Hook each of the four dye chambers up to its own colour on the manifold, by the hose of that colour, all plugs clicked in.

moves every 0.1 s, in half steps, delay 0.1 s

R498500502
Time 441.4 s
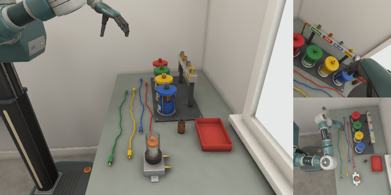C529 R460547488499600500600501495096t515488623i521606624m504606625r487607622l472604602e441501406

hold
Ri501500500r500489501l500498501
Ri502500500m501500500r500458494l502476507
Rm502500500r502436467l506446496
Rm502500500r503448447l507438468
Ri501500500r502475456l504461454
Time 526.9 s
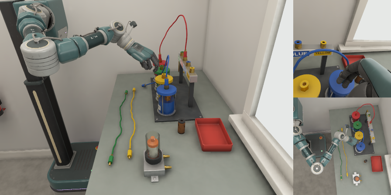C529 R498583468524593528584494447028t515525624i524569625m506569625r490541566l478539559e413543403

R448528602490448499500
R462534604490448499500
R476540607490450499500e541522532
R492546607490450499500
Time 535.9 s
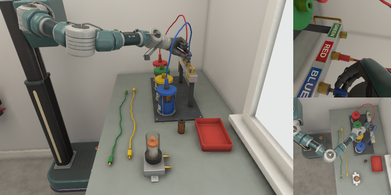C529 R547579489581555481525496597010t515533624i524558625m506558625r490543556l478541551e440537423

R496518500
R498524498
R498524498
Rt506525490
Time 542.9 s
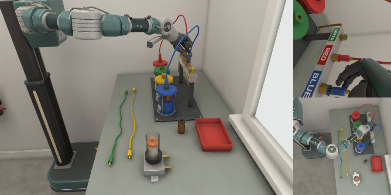C529 R548579489561576480525506597021t515529624i524565625m506565625r490540565l479539559e446525430

hold
hold
Rt500501500i499497500m499498500
Rt500504500i499495500m499495500
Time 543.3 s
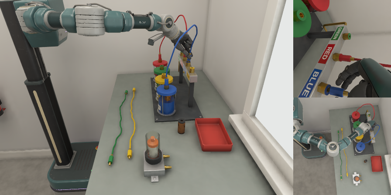C529 R549579489560576475524512596021t515529624i524565625m507564625r490540566l479539559e448523433

Ri500495500
Rt500504500i500494500m500495500
Rt500499500i500499500m500495500
Rm500495500
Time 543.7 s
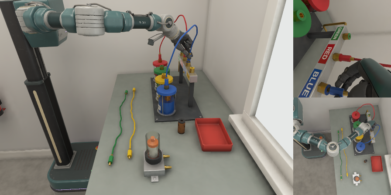C529 R549579489560576475524512596013t515531624i524560626m506559626r490540566l479539559e448523433

Rt501504499i499496499m500498499
Rt501510498i499493499m500497498r500501498l500500499
Rt501512497i499493498m500497497r500500497l500500497
R496502500507502511500t501512497m500496498
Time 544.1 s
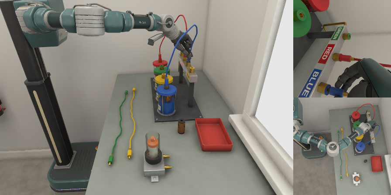C529 R549579489560576475524512596012t515531624i524559626m506557625r490540565l479539559e448523433

R496506498516502525500i499493497r500500497
R498506496521502530500t501512497r500500497l501501498
R496504496521502532500t502513496i499492497m500495498l501501498
R494504499521502532500t503515496r500500497l501501498
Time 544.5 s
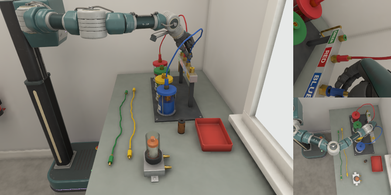C529 R548579488546588484525505597010t513532624i524558625m506557625r490540561l479540555e449526436

R492504501519502530500m500494498l500500498
R490504501512500521500r499501497l500500498
Ri498493498l500500498
R490504505502500504500t505516495l500501498
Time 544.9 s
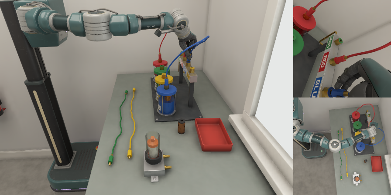C529 R548579488530595494526498597009t511532624i524556625m506557625r490541558l479540553e452528441

hold
Rm499493497r500501499l500501499
R491506507498500502500t506520494i499492497m499491496
R489506509492500503500t507530488i498487494m499487493r500501499
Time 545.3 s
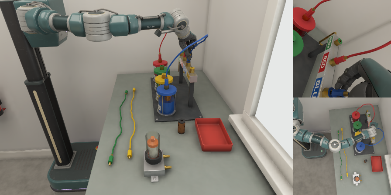C529 R548579488530595495526497596009t511532624i523555625m506557625r490542557l478541551e452528441

R487508509490500505500t508532487i498486494m500486493r500501499
R487512507
R488518505
R488524501
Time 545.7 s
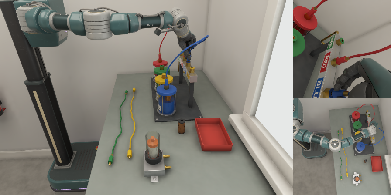C529 R547579488529595491527501596006t509533624i524551623m507557625r490543556l478542551e452527442

R488528501498498504500t509533486i496490496m498485493
R488534501
R488540499
R487544495
